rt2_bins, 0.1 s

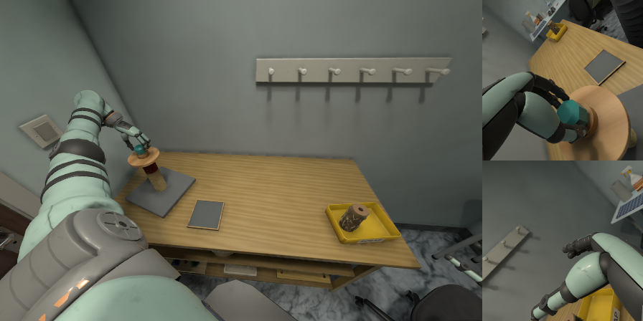R 429 -271 309, 68 72 11, 73 -68 -4, 81, tips 13 -10 103, 18 89 104, 3 90 105. L 291 689 284, 0 0 -100, -48 88 0, 40, tips 17 -11 105, 19 -64 105, 2 -63 106. Base. Head 33 40. Camera 83 48 677, 62 42 -67, 54 -84 -2

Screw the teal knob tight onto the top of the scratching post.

0 128 128 128 128 128 128 0 128 128 128 128 128 128 128 128 128 128 128 128 128 128 131 70 127 130 128 128 125 128 128 125 128 128 128 128 128 128
